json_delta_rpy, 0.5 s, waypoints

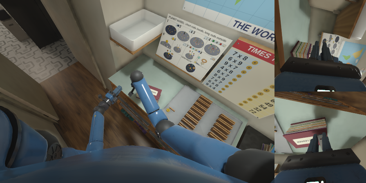R 559 24 137, 24 -9 -97, 33 95 -1, 17. L 556 178 140, 87 -49 0, 0 1 100, 13. Base. Camera 98 7 857, 52 4 -85, 8 -100 0

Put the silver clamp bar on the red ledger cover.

{"right": {"position": {"x": 1.2, "y": 2.7, "z": -3.2}, "rotation": {"roll": 0.2, "pitch": 0.0, "yaw": 0.3}, "grip": 0.00}, "left": {"position": {"x": 0.0, "y": -0.7, "z": 0.1}}}
